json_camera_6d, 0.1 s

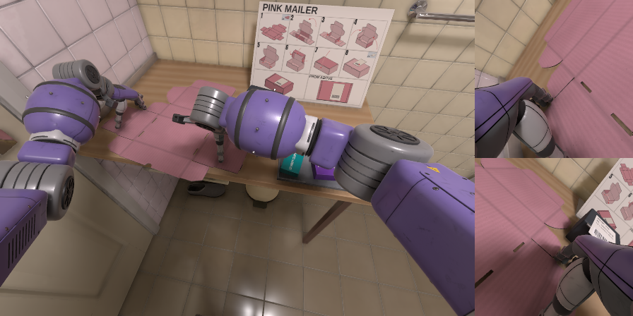R -31 -41 594, 4 67 74, 27 -72 64, 96, tips 15 -12 123, 21 106 124, 5 110 125, -13 107 122. L -369 -147 678, -25 56 79, -41 68 -61, 96, tips 15 12 123, 21 -107 124, 4 -108 125, -13 -107 122. Base. Head 7 53. Camera 1285, 0 -61 -79
{"right": {"position": [-0.031, -0.041, 0.594], "rotation": [-0.963, -0.174, 0.204, 0.265, -0.721, 0.640], "gripper": 0.096, "thumb": [0.015, -0.012, 0.123], "index": [0.021, 0.106, 0.124], "middle": [0.005, 0.110, 0.125], "ring": [-0.013, 0.107, 0.122]}, "left": {"position": [-0.369, -0.147, 0.678], "rotation": [0.878, 0.475, -0.054, -0.406, 0.680, -0.610], "gripper": 0.096, "thumb": [0.015, 0.012, 0.123], "index": [0.021, -0.107, 0.124], "middle": [0.004, -0.108, 0.125], "ring": [-0.013, -0.107, 0.122]}, "base": [0.000, 0.000, 0.000], "head": [0.122, 0.918]}

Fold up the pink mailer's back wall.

{"right": {"position": [-0.021, -0.028, 0.587], "rotation": [-0.983, -0.103, 0.155, 0.181, -0.725, 0.665], "gripper": 0.096, "thumb": [0.015, -0.012, 0.123], "index": [0.021, 0.106, 0.124], "middle": [0.005, 0.103, 0.126], "ring": [-0.013, 0.107, 0.122]}, "left": {"position": [-0.369, -0.112, 0.654], "rotation": [0.911, 0.413, -0.014, -0.325, 0.695, -0.642], "gripper": 0.096, "thumb": [0.015, 0.012, 0.123], "index": [0.021, -0.106, 0.124], "middle": [0.004, -0.106, 0.125], "ring": [-0.013, -0.107, 0.122]}, "base": [0.000, 0.000, 0.000], "head": [0.122, 0.918]}
